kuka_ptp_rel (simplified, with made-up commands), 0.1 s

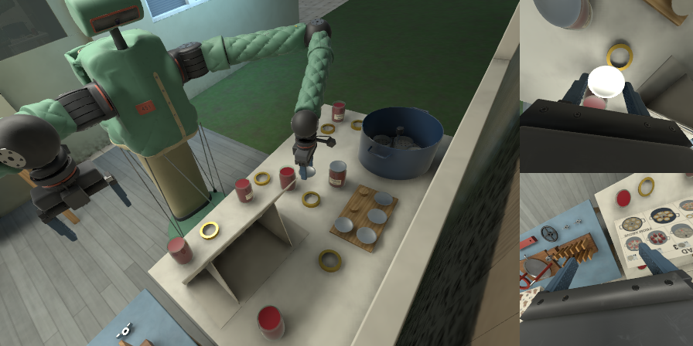R joints 118 63 -100 115 -72 99 -128, 655 -344 1205, 0 0 -100, 0 100 0, 110. L joints 95 55 -106 114 87 -78 83, 700 267 915, 1 1 -100, 40 -92 0, 62. Torso joints 651. Base. Camera 1180 -261 1621, -60 40 -70, 66 74 -14

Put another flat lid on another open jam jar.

R: PTP_REL {A1 -0.18, A2 0.05, A3 -0.10, A4 0.10, A5 -0.18, A6 -0.20, A7 0.00}
L: PTP_REL {A1 0.56, A2 0.50, A3 -0.43, A4 2.27, A5 -0.13, A6 -0.05, A7 1.73}
L: GRIP(58.7)
SET_torso({t1 2.8})
